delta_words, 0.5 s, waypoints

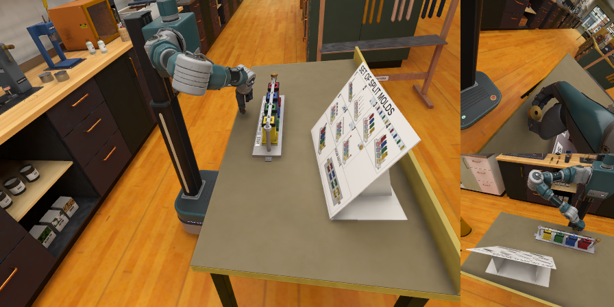R -30 604 1061, 0 100 0, -8 0 100, 25, tips 15 27 124, 23 67 125, 6 68 125, -10 40 60, -21 39 55. Base. Camera 1481, -9 62 78, 99 14 0

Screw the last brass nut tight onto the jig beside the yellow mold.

R up 19 away 1 tipaway 0 close 15t500511497i500496499m500494498r500501496l500501497 B500500500
